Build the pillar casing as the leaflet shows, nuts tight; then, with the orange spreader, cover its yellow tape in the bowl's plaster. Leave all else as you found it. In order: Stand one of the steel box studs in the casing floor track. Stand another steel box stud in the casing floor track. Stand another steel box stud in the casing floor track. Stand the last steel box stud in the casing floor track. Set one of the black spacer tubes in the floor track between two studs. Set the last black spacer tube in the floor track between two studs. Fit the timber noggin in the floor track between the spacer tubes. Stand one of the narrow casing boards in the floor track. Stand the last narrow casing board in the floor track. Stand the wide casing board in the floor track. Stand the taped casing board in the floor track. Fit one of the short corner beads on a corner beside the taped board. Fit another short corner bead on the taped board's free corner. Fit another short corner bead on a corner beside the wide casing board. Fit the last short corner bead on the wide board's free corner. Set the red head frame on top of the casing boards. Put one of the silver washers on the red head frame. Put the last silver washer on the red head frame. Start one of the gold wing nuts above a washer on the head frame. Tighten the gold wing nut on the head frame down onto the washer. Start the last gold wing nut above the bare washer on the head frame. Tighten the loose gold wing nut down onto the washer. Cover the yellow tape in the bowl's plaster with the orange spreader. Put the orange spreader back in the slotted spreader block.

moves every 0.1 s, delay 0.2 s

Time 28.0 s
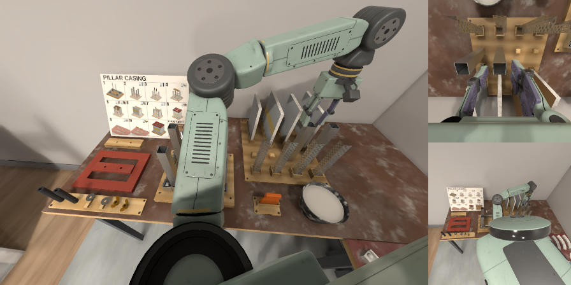C547 R586576348500600500400500509046e501537327 E483547

R500515499
R500508500500499500500
hold
R500501500
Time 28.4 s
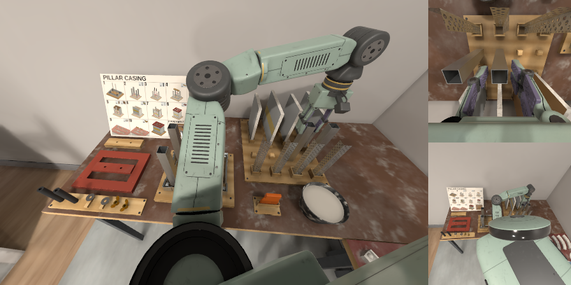C547 R586585348500600500400500509046e499541329 E483547

R500500500500500500469
hold
hold
hold
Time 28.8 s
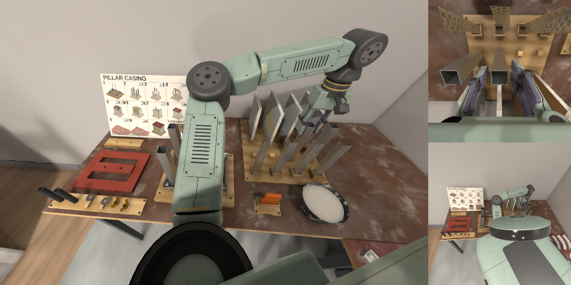C547 R586586348500600500400500508045e499541329 E483547

hold
hold
hold
hold
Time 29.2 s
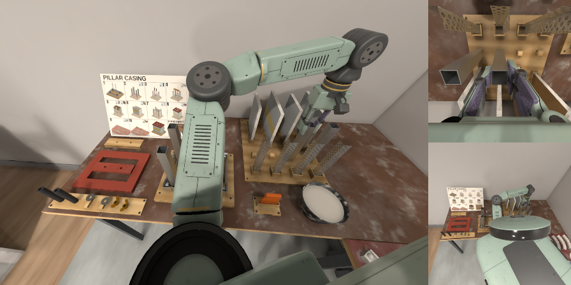C547 R586586348500600500400500508028e499541329 E483547

hold
hold
R500491500
R500480500
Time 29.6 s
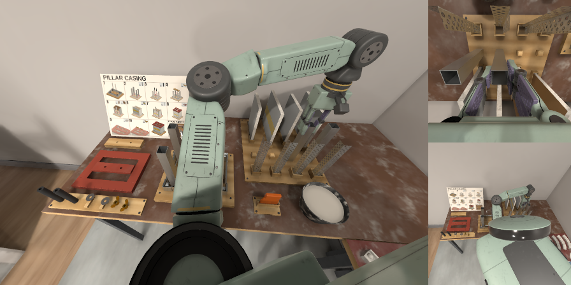C547 R586586348500600500400500508027e499541329 E483547

R499468499
R497463500
R488470501
R477482502
